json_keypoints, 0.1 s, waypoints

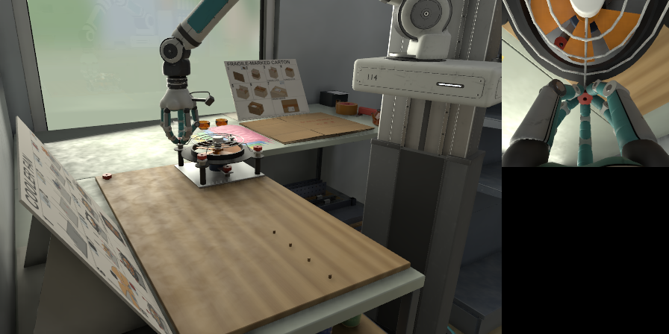R 416 -521 927, 0 0 -100, 92 -39 0, 18, tips 0 -17 146, 17 -6 146, 10 14 146, -10 14 147, -17 -6 146. Base. Camera 1072 445 1243, -66 -67 -33, -71 70 1
{"arm": {"points": [416.2, -521.0, 1047.1, 398.7, -513.2, 927.1, 434.0, -528.4, 927.1], "thumb": [0.0, -17.3, 145.7], "index": [16.7, -5.9, 146.3], "middle": [10.1, 13.6, 146.2], "ring": [-10.3, 14.0, 146.6], "little": [-17.0, -5.8, 146.2]}, "base": [0.0, 0.0, 0.000]}

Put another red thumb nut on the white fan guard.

{"arm": {"points": [416.1, -520.4, 1046.0, 395.2, -511.0, 926.1, 436.9, -528.9, 926.0], "thumb": [0.0, -21.8, 146.0], "index": [20.2, -6.9, 146.6], "middle": [12.1, 16.9, 146.7], "ring": [-12.6, 17.5, 147.1], "little": [-20.8, -7.0, 146.8]}, "base": [0.4, -0.2, 0.000]}
